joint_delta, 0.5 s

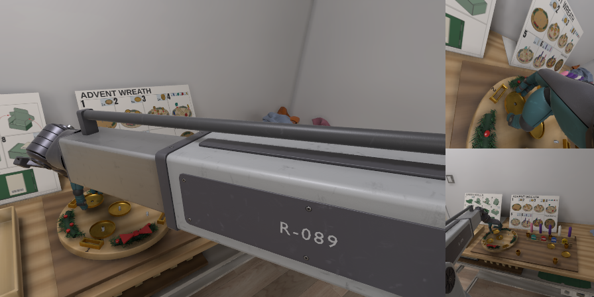R joints -26 79 196 -36 -64 74, 745 241 62, 0 0 -100, 81 -58 0, 48, tips 15 14 122, 24 77 123, 6 78 123, -8 28 65, -16 31 56. Torso joints 693. Base. Camera 126 280 493, 73 -53 -43, -54 -84 10

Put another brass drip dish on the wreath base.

R500492503497507506485t501517497i499492499m500491498r500500499l500500501 B500500500
